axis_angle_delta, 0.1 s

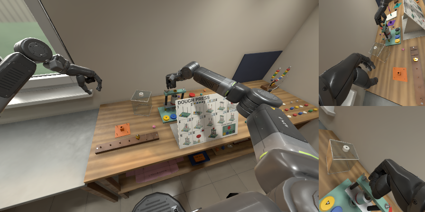R 660 -247 228, 17 6 -98, 92 34 18, 0, tips 21 44 80, 17 52 126, 6 44 74, -10 40 67, -22 39 60. L 587 175 333, 0 0 -100, -58 82 0, 27, tips 15 -26 125, 24 -68 125, 6 -68 125, -10 -40 66, -21 -39 59. Base. Head -15 42. Camera 78 -23 632, 71 -19 -68, -26 -97 0

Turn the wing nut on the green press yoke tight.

right position: 0.0 2.0 0.4; rotation: -0.98 -0.10 0.17 0.1; thumb: 0.0 0.0 0.0; index: 0.1 -0.5 -0.1; middle: 0.0 0.0 0.0; ring: 0.0 0.0 0.0; little: 0.0 0.0 0.0
left position: 0.0 0.1 0.0; rotation: -0.62 0.78 -0.07 0.1; gripper: 2.7; thumb: 0.0 0.0 0.0; index: 0.0 0.0 0.0; middle: 0.0 0.0 0.0; ring: 0.0 0.0 0.0; little: 0.0 0.0 -0.1
base: 0.0 0.0 0.0
